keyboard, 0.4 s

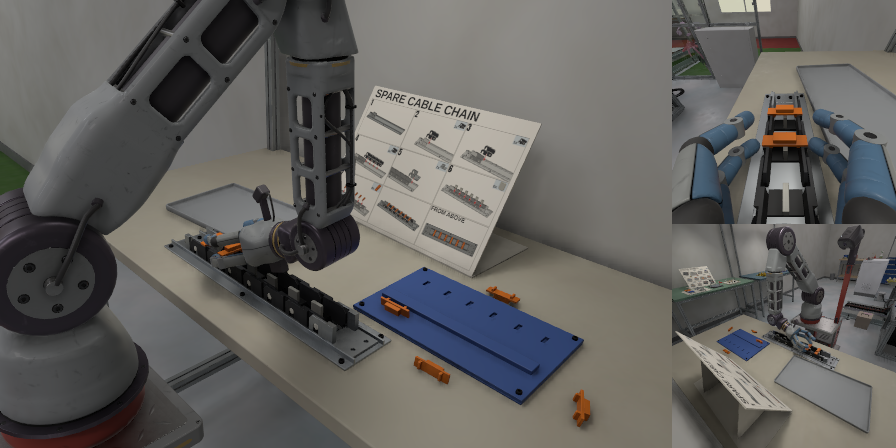R -170 442 867, -65 37 66, 71 -1 71, 65, tips 18 -40 147, 18 40 147, -18 37 147, -18 -38 146. Base. Camera 1341, 1 42 91, 100 -3 0

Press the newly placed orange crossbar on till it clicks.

> r16 j1 x4 thumb 0 4 0 index 0 -4 0 middle 0 -4 0 ring 0 5 0
